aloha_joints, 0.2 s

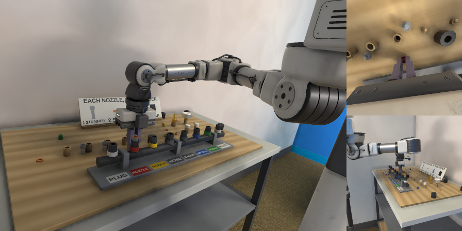R joints 29 95 -95 123 -89 84 -88, 587 214 30, 0 0 -100, 2 -100 0, 10. Torso joints 587. Base. Camera 76 496 312, 74 -61 -28, -60 -79 14
[0.510, 1.651, -1.655, 2.140, -1.549, 1.458, -1.540, 0.09, 0.587, 0.000, 0.000, 0.000]

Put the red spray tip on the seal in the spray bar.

[0.509, 1.671, -1.623, 2.143, -1.516, 1.474, -1.537, 0.06, 0.587, 0.000, 0.000, 0.000]
